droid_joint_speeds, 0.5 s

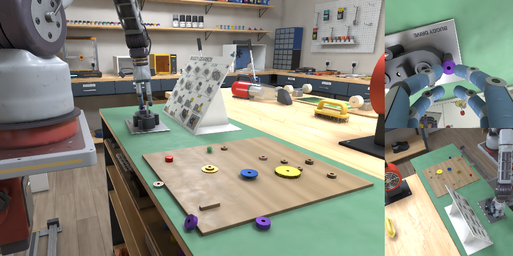R joints -58 50 87 -7 41 -11, 573 542 82, 9 0 -100, 27 96 2, 14, tips 19 -15 147, 18 15 146, -18 15 146, -18 -15 146. Torso joints 520. Base. Camera 288 -566 289, 39 88 -27, 91 -41 0

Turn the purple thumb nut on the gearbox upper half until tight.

[0.03, 0.00, -0.01, 0.27, -0.08, -2.29, 0.88, 0.000, 0.000, 0.000, 0.000, 0.000, 0.000, 0.000, 0.000, 0.000, 0.000, 0.000, 0.000, 0.000, 0.000, 0.000, 0.000]
